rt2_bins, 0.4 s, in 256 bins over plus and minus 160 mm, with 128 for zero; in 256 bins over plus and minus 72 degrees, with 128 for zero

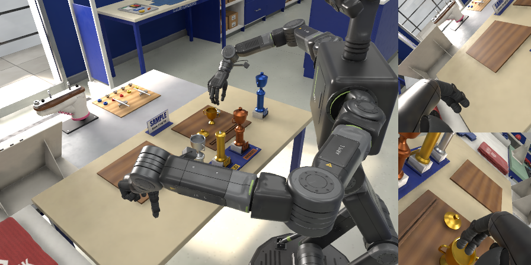R 430 -434 122, 3 7 -100, 50 86 7, 31, tips 15 24 124, 24 70 125, 6 70 125, -10 41 66, -22 39 59. L 518 396 297, 0 1 -100, -70 71 1, 65, tips 15 -7 124, 24 -87 126, 6 -87 125, -10 -40 66, -21 -39 59. Base. Camera 259 957 926, 16 -80 -58, -99 -16 -6

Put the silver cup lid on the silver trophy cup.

0 150 83 93 128 128 128 173 128 128 128 128 128 128 128 128 128 128 128 128 128 128 128 129 128 128 128 128 128 82 128 128 128 128 128 128 128 128 128 128 128 128 128 128 128 128 128 128
